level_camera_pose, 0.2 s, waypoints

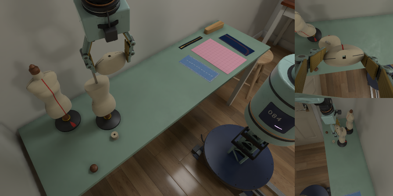R -131 445 503, -9 97 23, 91 -2 42, 115. Camera 858, 0 80 61, 100 0 0
R467611376491597523591498542115

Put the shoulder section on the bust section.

R464610376490597523591500541104
